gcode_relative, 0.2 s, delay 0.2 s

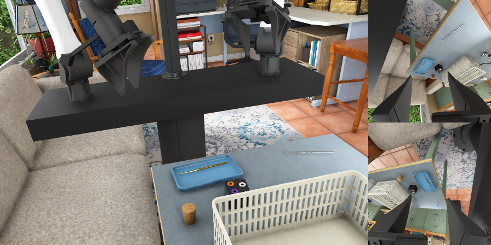R 274 -154 948, 32 41 -85, -91 40 -14, 75. L 240 186 981, 41 -27 -87, 75 64 15, 75. Camera 907 -136 1163, -88 14 -46, 20 98 -8

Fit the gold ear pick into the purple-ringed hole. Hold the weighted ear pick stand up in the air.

T1 G91 G1 X4.0 Y5.6 Z-7.0 A-0.2 B0.5 C1.3 S46.5
T2 G91 G1 X9.2 Y-7.3 Z-7.3 A0.4 B1.8 C-3.4 S75.0
